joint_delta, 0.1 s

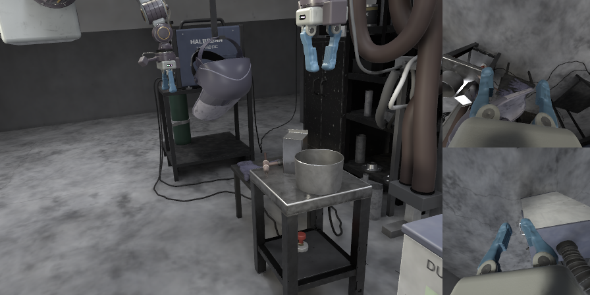R joints 120 37 -9 51 21 -61 41, 426 -543 875, 0 0 -100, 99 -12 0, 16. L joints 123 0 27 110 24 -15 9, 349 115 777, 0 0 -100, 0 100 0, 72. Torso joints 402. Base. Camera 5 -1003 932, 40 86 -32, 89 -45 -7

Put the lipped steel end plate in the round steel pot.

R501500500502500502500500 L500500500500500499500500 B511500560
